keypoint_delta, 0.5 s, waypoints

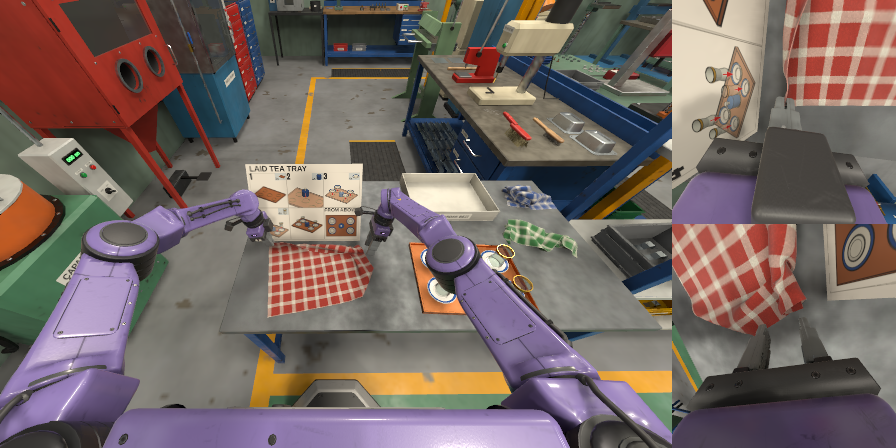R 128 703 475, -26 93 -25, 0 26 97, 42. L -250 692 490, 17 99 0, 0 0 -100, 2. Base. Head 0 50. Camera 1541, 0 77 64, 100 0 0

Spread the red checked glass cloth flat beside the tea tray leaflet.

R489450473539523536540503540 L500500500500500505500500496 B500500500
